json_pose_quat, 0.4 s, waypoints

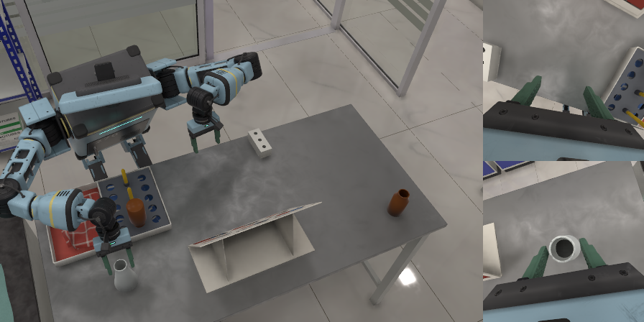R 651 -228 963, 49 -9 -87, -18 -98 -1, 61. L 406 237 1042, 18 0 -98, -1 -100 0, 82. Base. Camera 1380 -298 2361, -50 36 -79, 54 84 4
{"right": {"position": [0.651, -0.228, 0.963], "rotation": [0.021, 0.962, -0.089, 0.256], "gripper": 0.061}, "left": {"position": [0.406, 0.237, 1.042], "rotation": [0.001, 0.996, -0.006, 0.091], "gripper": 0.082}, "base": [0.000, 0.000, 0.000]}

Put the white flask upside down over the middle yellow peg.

{"right": {"rotation": [0.022, 0.963, -0.087, 0.255], "gripper": 0.031}}
